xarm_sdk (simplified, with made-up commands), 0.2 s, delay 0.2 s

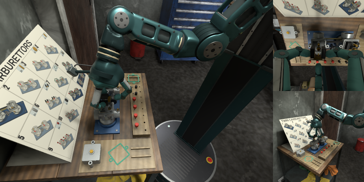R 478 -240 135, 0 -1 -100, -93 -36 0, 42, tips 0 -32 137, 26 15 136, -22 13 135. Base. Camera 657 40 520, -52 -46 -72, -72 69 8
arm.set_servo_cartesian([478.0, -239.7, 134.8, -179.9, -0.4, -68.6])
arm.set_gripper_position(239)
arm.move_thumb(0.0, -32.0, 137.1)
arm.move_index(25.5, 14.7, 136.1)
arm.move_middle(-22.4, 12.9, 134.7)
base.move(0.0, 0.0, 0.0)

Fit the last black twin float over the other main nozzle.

arm.set_servo_cartesian([478.2, -241.2, 123.6, -179.0, -3.4, -68.6])
arm.set_gripper_position(154)
arm.move_thumb(0.0, -29.6, 136.4)
arm.move_index(22.8, 12.7, 134.8)
arm.move_middle(-22.0, 13.0, 134.5)
